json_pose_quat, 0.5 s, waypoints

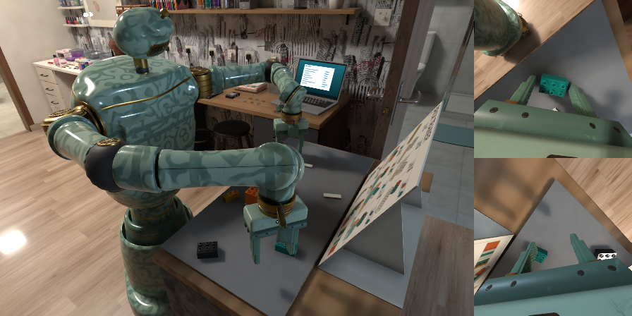R 661 -161 73, -1 -1 -100, -61 -79 1, 66. L 461 304 28, -1 0 -100, 76 65 -1, 66. Base. Camera 856 -522 544, -52 68 -51, 81 59 -5
{"right": {"position": [0.661, -0.161, 0.073], "rotation": [0.005, 0.947, -0.322, -0.003], "gripper": 0.066}, "left": {"position": [0.461, 0.304, 0.028], "rotation": [0.005, -0.416, -0.910, 0.001], "gripper": 0.066}, "base": [0.000, 0.000, 0.000]}

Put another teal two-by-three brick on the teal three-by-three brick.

{"left": {"rotation": [0.003, -0.416, -0.910, 0.005], "gripper": 0.032}}
